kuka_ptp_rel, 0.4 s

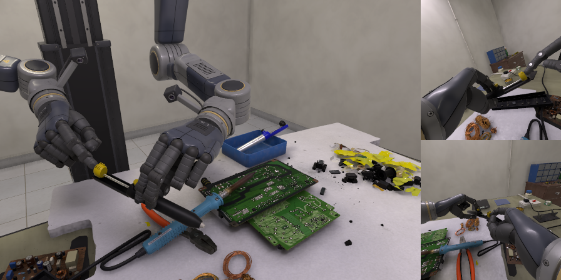R joints -53 -38 -15 109 -81 -57 144, 278 -45 154, 50 51 -70, 84 -49 24, 0, tips 33 78 95, 28 110 121, 5 40 64, -10 38 59, -22 37 55. L joints 11 -7 -13 86 80 -56 -76, 415 -9 144, 17 -66 -74, -61 52 -60, 14, tips 14 -30 124, 24 -59 126, 6 -60 125, -10 -43 56, -22 -42 51. Torso joints 657. Camera 749 -110 372, -79 47 -40, 52 85 -3

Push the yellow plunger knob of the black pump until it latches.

R: PTP_REL {A1 1.23, A2 5.20, A3 1.58, A4 -2.97, A5 3.39, A6 2.14, A7 -3.21}
L: GRIP(0.2)
